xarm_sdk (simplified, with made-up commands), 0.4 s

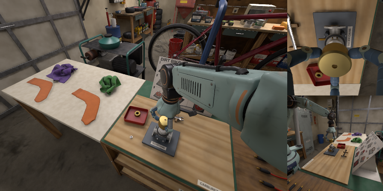R 334 371 166, 1 0 -100, -95 30 -1, 54, tips 0 -35 140, 30 17 137, -31 17 138. Base. Camera 41 262 615, 57 45 -69, 62 -78 0
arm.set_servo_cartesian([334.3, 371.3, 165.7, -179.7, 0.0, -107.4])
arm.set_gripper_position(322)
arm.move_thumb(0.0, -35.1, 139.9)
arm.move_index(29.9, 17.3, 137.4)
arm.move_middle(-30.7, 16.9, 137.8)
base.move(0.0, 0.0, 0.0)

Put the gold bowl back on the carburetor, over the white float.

arm.set_servo_cartesian([334.5, 372.1, 160.6, -179.8, 0.7, -107.4])
arm.set_gripper_position(232)
arm.move_thumb(0.0, -29.1, 137.8)
arm.move_index(23.9, 14.3, 136.4)
arm.move_middle(-22.7, 12.9, 135.8)
